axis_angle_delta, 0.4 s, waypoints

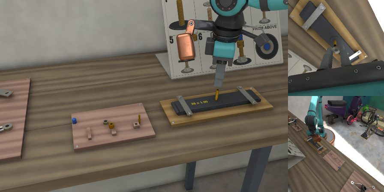R 561 188 92, 0 1 -100, -62 79 0, 20. Camera 151 756 504, 65 -50 -57, -61 -79 -1

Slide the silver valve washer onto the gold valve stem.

position: -0.2 -0.4 -1.2; rotation: -0.99 -0.01 -0.15 0.2; gripper: 1.2
